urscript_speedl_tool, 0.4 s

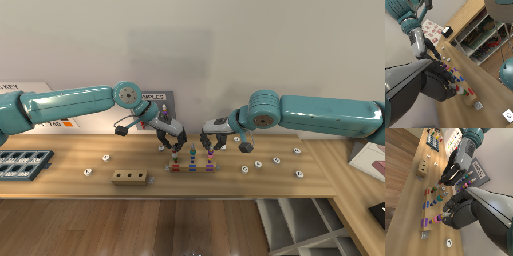R 68 407 317, 1 100 0, -84 1 55, 9, tips 11 36 124, 24 60 124, 5 61 125. L -67 408 319, 0 100 0, -100 0 3, 10, tips 14 -35 124, 25 -62 126, 6 -58 124. Base. Head 0 45. Camera 548, 0 71 71, 100 0 0

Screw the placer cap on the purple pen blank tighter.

speedl(in_tool([-0.004, 0.002, -0.001, -0.02, 0.00, -1.58]), a=5) # right
rq_move(215) # right
set_thumb([0.004, -0.010, 0.000]) # right
set_index([0.000, 0.000, 0.000]) # right
set_middle([0.000, 0.000, 0.000]) # right
speedl(in_tool([0.003, 0.000, -0.002, 0.01, 0.00, -0.59]), a=5) # left
rq_move(198) # left
set_thumb([0.001, 0.012, 0.000]) # left
set_index([-0.003, -0.006, -0.002]) # left
set_middle([0.000, -0.012, -0.001]) # left
set_base([0.000, 0.000, 0.000])
set_head([0.00, 0.00])
